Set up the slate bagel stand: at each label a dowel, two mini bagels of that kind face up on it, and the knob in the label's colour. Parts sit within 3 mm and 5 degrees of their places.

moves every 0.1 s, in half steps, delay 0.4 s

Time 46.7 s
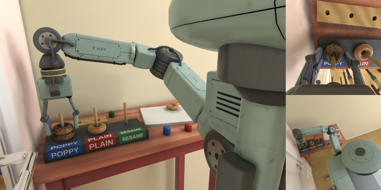C515 R436556379500600500593500538068e519515409

R500480500
R500458500
R503434502
R511422509
R531424522
R551438535
R571470549
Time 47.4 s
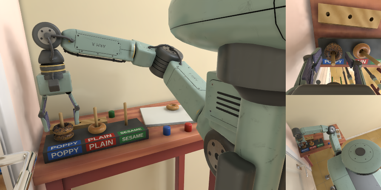C515 R436551379500600500593500538070e519514408

R581502556
R584516558
R584516558e591520521
R586516559
R586518559
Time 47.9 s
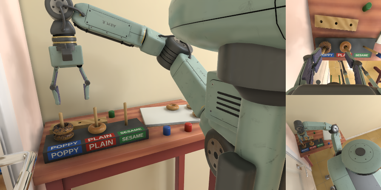C515 R447535386499600500593500538069e528508408

R586518559e586526506
R586516559e594506491
R585514556e591504484
R585516556e584514485
R586518559e585504474
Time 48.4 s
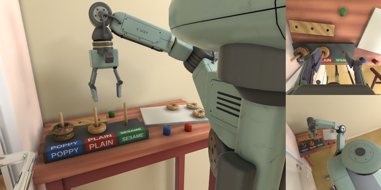C515 R470539402499600500593501538069e552515414

R584516558e577504472
R583514557e570502468
R585516561e568498464
R584514558e560508469
R584514556e554506468
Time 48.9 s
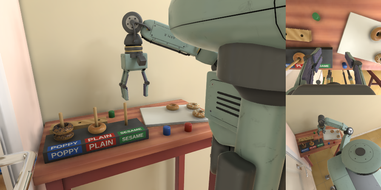C515 R494544418499600500593500538069e577518409

R586518559500502500500e550498464
R582518559e543506471
R566526550e531520485
R543536542
R520538530
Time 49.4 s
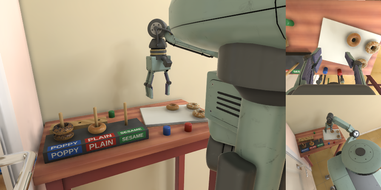C515 R517548433500600500593500538069e595519401

R502530517
R498520508
R498512503
hold
hold
